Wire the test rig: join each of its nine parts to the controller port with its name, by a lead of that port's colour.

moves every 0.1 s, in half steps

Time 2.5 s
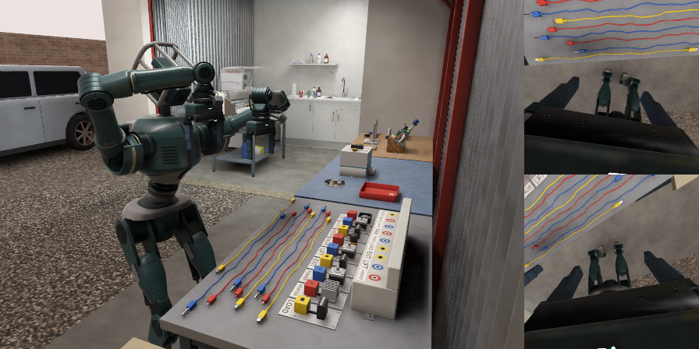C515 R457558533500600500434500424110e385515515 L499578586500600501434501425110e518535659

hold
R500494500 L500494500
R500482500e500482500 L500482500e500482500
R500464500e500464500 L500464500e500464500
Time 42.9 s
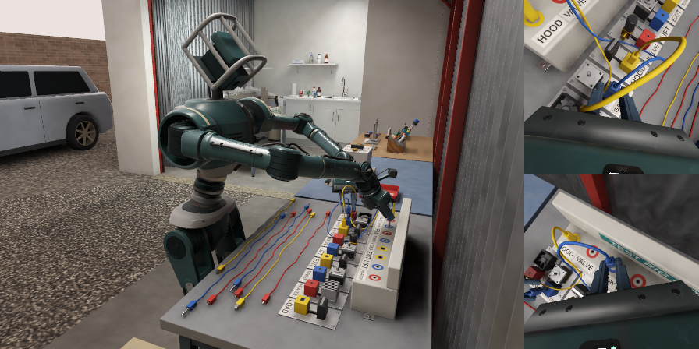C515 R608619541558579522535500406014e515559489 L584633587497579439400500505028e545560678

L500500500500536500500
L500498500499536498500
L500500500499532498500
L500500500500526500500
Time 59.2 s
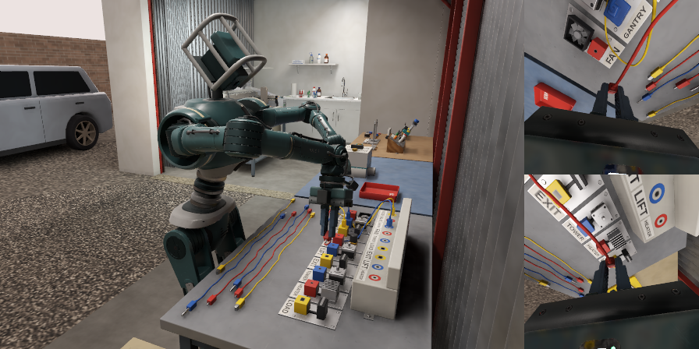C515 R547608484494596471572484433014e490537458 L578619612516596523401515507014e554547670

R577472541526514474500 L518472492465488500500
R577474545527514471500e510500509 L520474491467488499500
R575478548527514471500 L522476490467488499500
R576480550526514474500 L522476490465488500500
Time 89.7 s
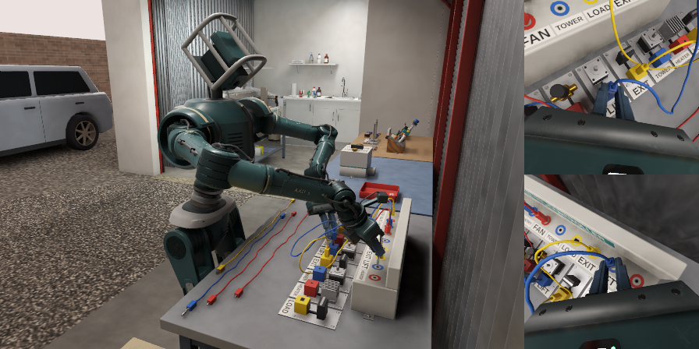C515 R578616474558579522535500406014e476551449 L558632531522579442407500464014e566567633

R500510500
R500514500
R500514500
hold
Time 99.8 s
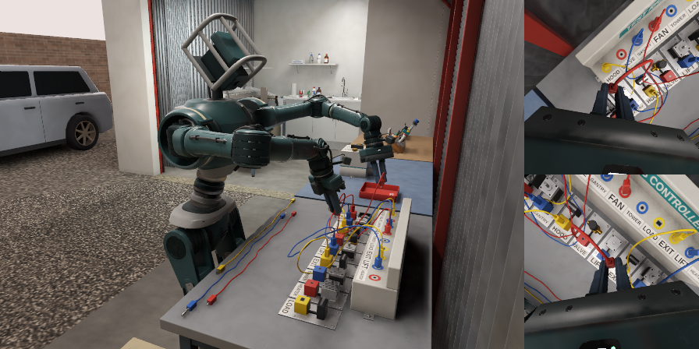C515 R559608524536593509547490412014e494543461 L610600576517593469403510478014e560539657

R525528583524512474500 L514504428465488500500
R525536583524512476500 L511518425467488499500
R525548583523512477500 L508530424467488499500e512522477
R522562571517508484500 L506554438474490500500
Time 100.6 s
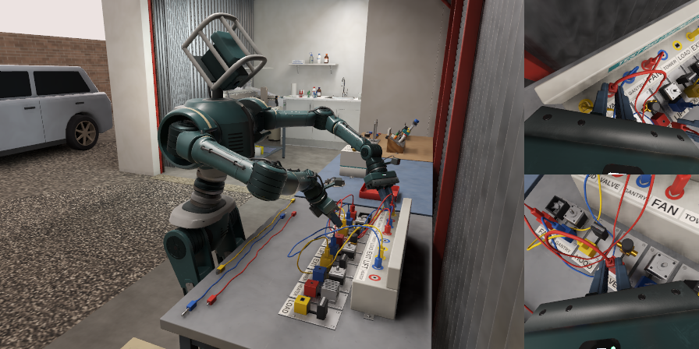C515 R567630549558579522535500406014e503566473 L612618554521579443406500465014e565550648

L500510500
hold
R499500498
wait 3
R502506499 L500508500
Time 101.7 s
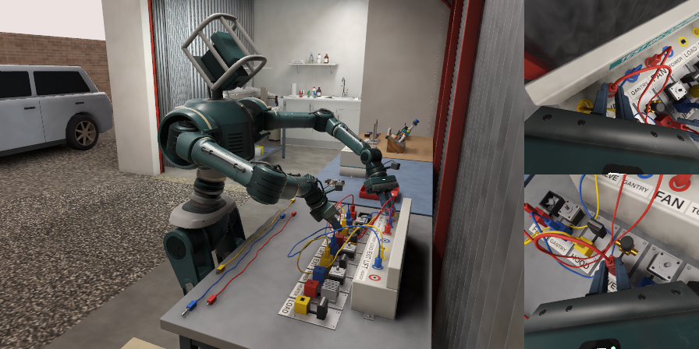C515 R568634549558579522535500406014e503569473 L613622554521579443406500465014e565552647

R500512500 L500514500
R500514500 L500514500
R501512502 L500514500
R499510498 L501512502500500500500
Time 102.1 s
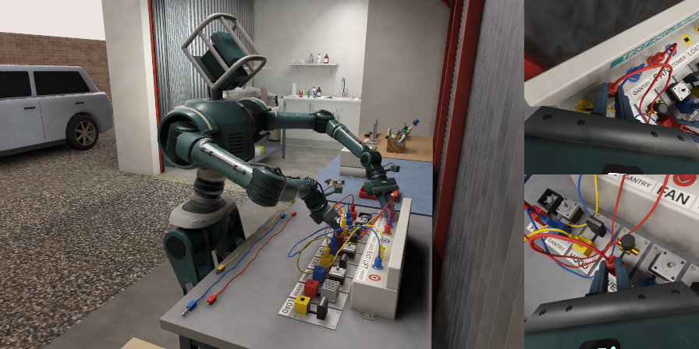C515 R568636549558578522535500406014e503570474 L613624554522579442406500465014e565554647

hold
hold
R499516498 L500518500
R499526498 L500526500
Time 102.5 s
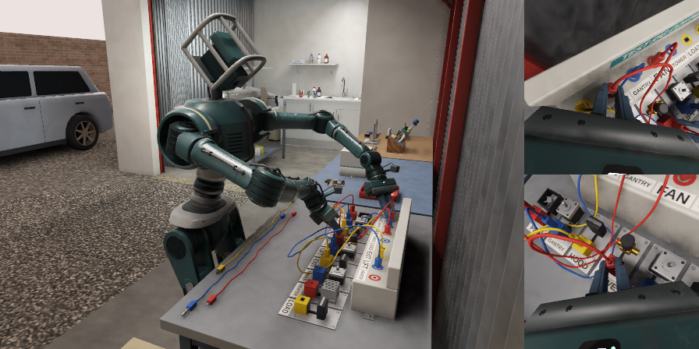C515 R568636549559578522535500406014e503571474 L613624554522578442406500465014e565554647

R499532498 L501532502
R499532498 L501536502
R499532498 L501534502
R499530498 L500530500
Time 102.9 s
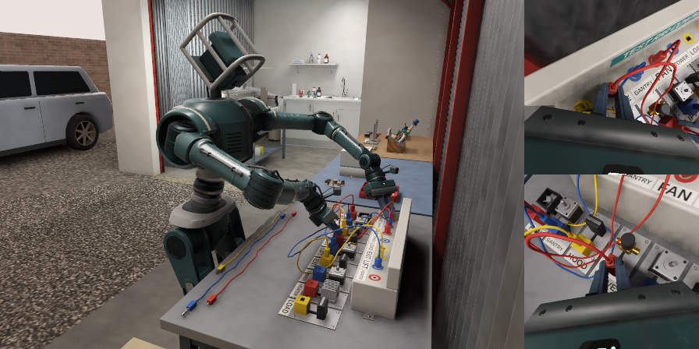C515 R568637549560577522535500406014e502572474 L613625554523577441407501465014e565556647

R499514498 L500514500
R499498498e507484501 L500500500
R499494498 L498496501
L499494503
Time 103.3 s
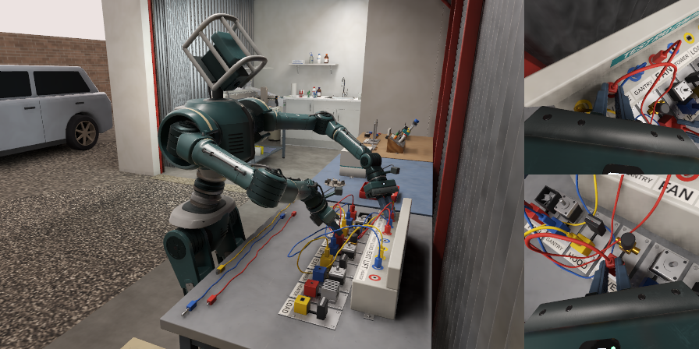C515 R568637549557579522535500406014e503571474 L613625554522579442406500465014e565555647

hold
hold
R499494498500500500510 L498494501500500500510
hold
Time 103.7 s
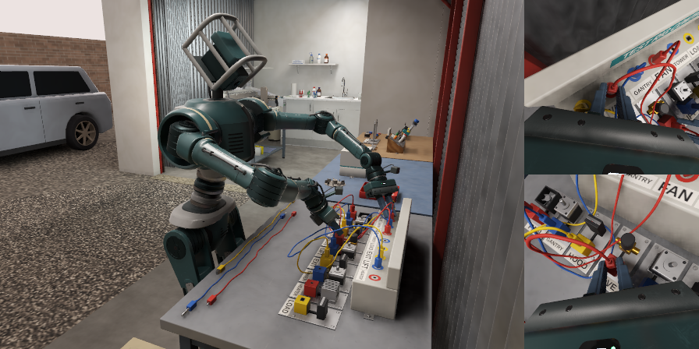C515 R568637549557579522535500406018e503570474 L613625554522579442406500465019e565555647

hold
L503502501
R494492496 L500492509
R479474492 L492472521
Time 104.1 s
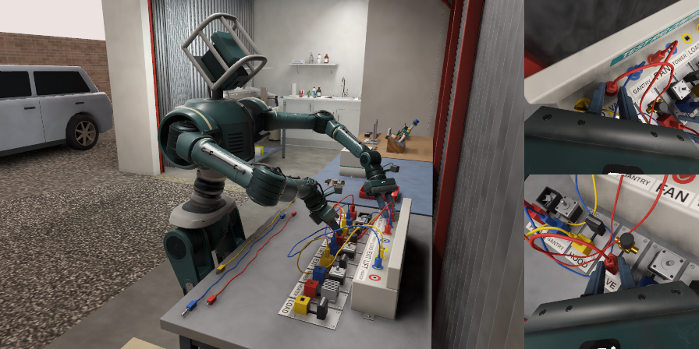C515 R567635549557579522535500406024e503570473 L612623555522579443406500465024e565554648

R462454484496498502500 L483452540502500499500
R447440473493498505500 L473440558506502499500
R441442465488494512500e485436465 L462446569515506500500e472458560
R442458458480490520500 L456462574526510500500
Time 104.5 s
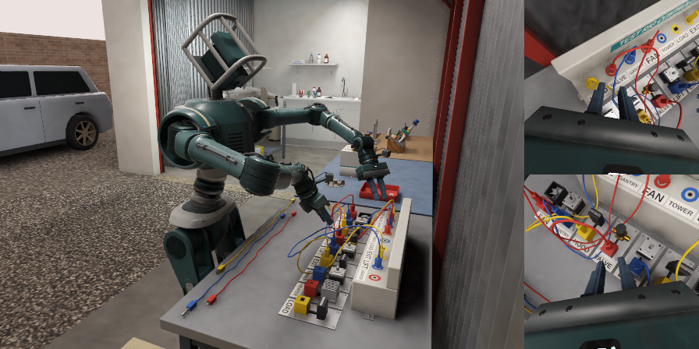C515 R555623543552583519539496408024e499561466 L606612568521583448406503467024e560547659

R446474456476488526500 L453478573533512501500
R451482458476488526500 L454488570536512502500
R452486460474488526500 L455492568536512502500
R452488460474488526500 L454498564538512501500
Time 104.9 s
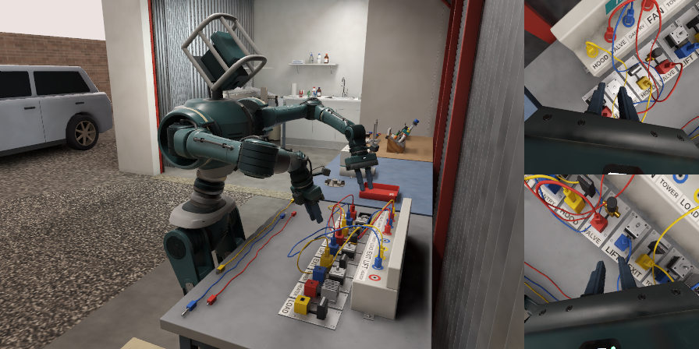C515 R545619534535594507548489413024e498549464 L597609583518593469403511477024e555542666

R450490461474488526500 L451502563538514501500e490480511
R448494462476488526500 L450508561537514499500
R446498467476488526500 L450510559535512500500
R447500469476488526500e507474510 L449514557536512502500
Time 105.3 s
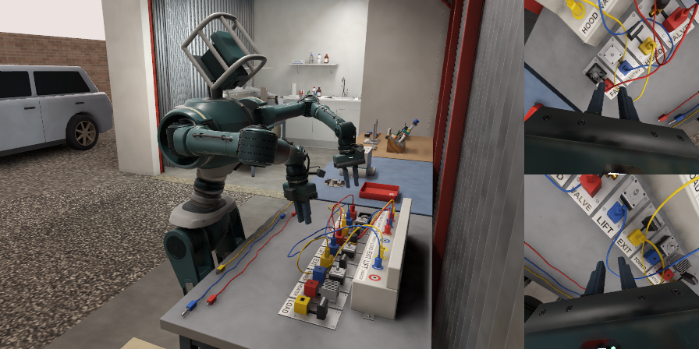C515 R534618527516598493558484420024e498543464 L587610596517598492402516490024e553540670

R446504471476488526500 L449516557536512502500
R444506472476488524500 L448520556537512499500
R442508473474488525500 L447522554537512499500e502494499
R441510476474488526500 L446524552536512502500e506494493
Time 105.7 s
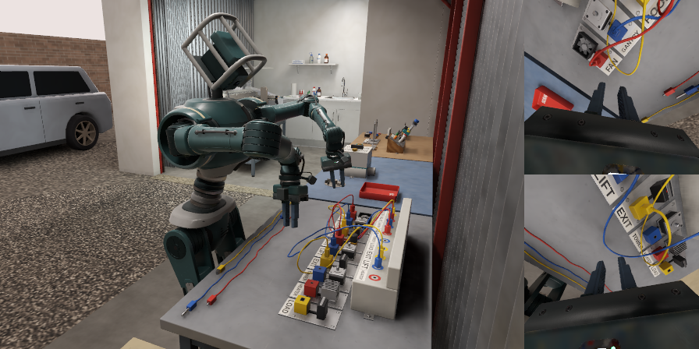C515 R521619521500597476568482429024e500539467 L576614608518597517402518504024e552539670

R442514477476488526500 L446524552536512502500e508506492
R443516479478488525500 L446526552535512500500e509518490
R444514481476488524500 L447526549535512500500e512522484
R442514482476488524500 L447528549537512499500e518518481
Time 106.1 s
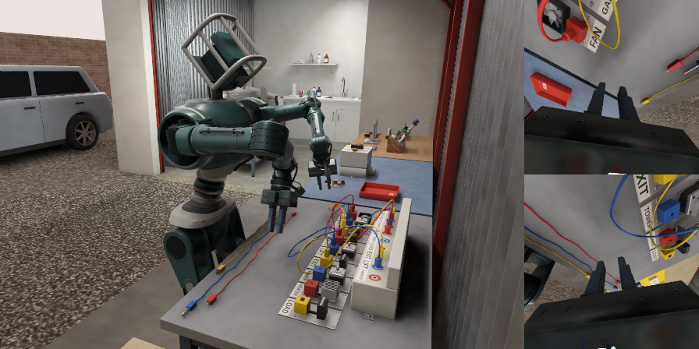C515 R509622517485590459577484438024e504541472 L565620619521589539403515517024e554542669

R443518484476488524500 L447528549535512500500e520514471
R443520484476488526500 L447528549535512500500
R443520485476488526500 L446530550535512500500
R444520487476488524500 L447530547536512502500
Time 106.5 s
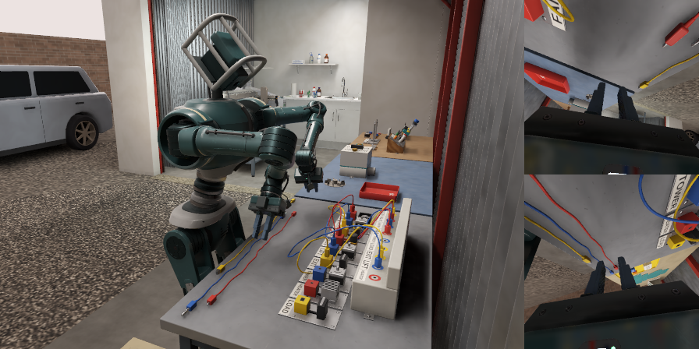C515 R497627514474578442585490448024e510546479 L553626630526576559405510529024e559546662

R441524491476488524500 L445532548538512501500
R441526495478488525500 L444534551535512500500
R438532499477490523500 L442540552530510500500
R434538503480492520500 L439546551526508500500
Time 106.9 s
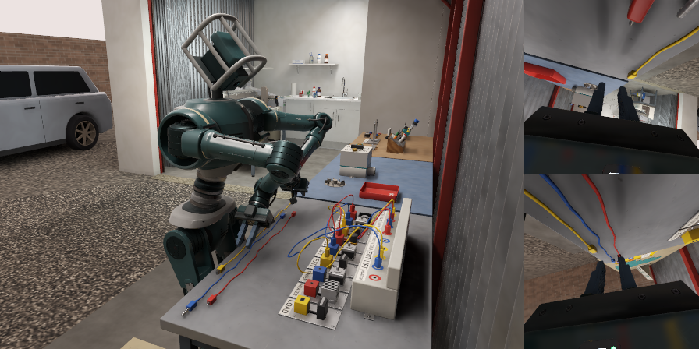C515 R484633513467561428590497456024e515556490 L541634641532560573408503539024e563557651

R435538507487494515500 L444544546518506501500e500564465
R446534506493496510500 L452538536
R463524505 L468524523
R482514504 L485512511
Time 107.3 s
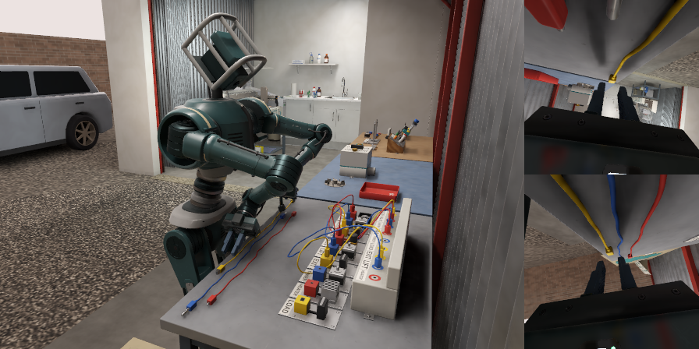C515 R473639514466556424591500459024e515568497 L533641648534556576409500541024e563568647

R494506501 L497502503500500500500
R498502501 L502500499
hold
hold
R500500500
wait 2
